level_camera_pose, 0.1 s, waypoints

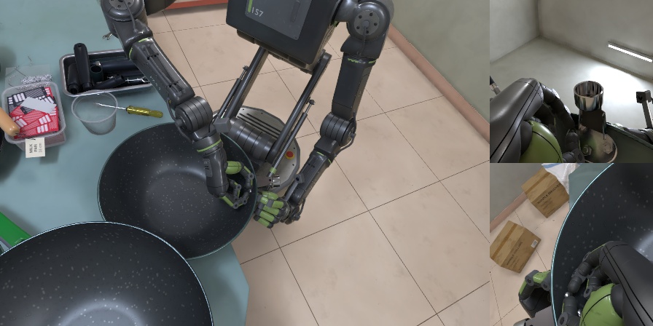R 120 668 348, 86 51 -6, -29 38 -88, 0, tips 18 35 106, 19 56 108, 7 44 67, -10 41 60, -22 40 54. L 118 665 345, -88 -47 10, -28 68 68, 0, tips 18 -36 106, 19 -57 108, 6 -45 63, -10 -41 56, -22 -42 51. Camera 750, 13 83 54, 99 -16 0
R530667337586551494471538412000t500500500i500500500m500500500r500500500l500500500 L530666336412453510472568568000t500500500i500500500m500500500r500500500l500500500

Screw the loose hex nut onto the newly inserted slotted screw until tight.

R530667337586551493471538412002t500498500i500502500r500499501l501500500 L529666336412453509470567568000t500495498i501506497r500498499l500501500
